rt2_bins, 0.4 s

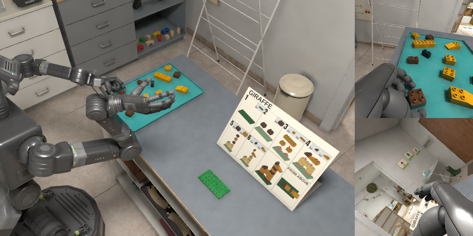R 450 -446 424, 99 -11 6, -12 -99 10, 96, tips 15 -12 123, 21 106 124, 4 106 125, -13 107 122, -28 104 102. L 596 -25 23, 12 -68 -73, -98 -17 -1, 29, tips 15 -17 124, 15 -77 125, 6 -44 74, -10 -40 66, -21 -39 60. Base. Camera -129 -1011 1174, 51 43 -75, 65 -76 0

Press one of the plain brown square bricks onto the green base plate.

0 128 128 128 128 128 128 0 128 128 128 128 128 128 128 128 128 128 128 128 128 128 128 128 128 128 128 128 128 218 128 120 127 128 135 128 128 128 127 128 128 128 128 128 127 128 128 128
